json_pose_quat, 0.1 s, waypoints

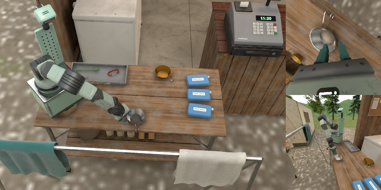R 397 223 71, 3 38 -92, -8 -92 -39, 34. Camera 1182 -357 1610, -44 40 -80, 66 75 0
{"arm": {"position": [0.397, 0.223, 0.071], "rotation": [0.197, -0.980, 0.041, -0.008], "gripper": 0.034}}

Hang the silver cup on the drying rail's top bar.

{"arm": {"position": [0.402, 0.233, 0.033], "rotation": [0.195, -0.980, 0.036, -0.010]}}
